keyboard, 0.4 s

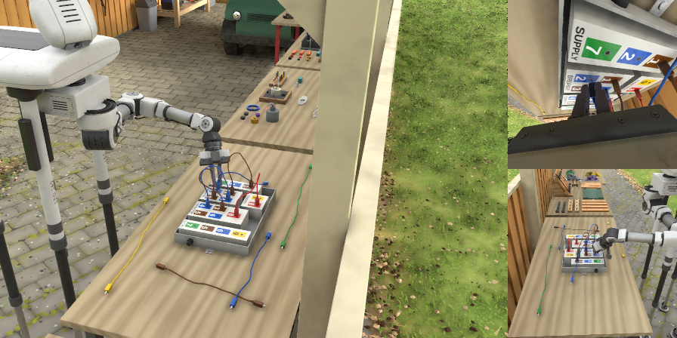R -118 941 1592, 15 80 -59, 97 0 25, 12. Base. Camera 1026, 1 48 88, 100 -2 0

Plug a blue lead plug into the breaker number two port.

> d1 f10 s1 x12
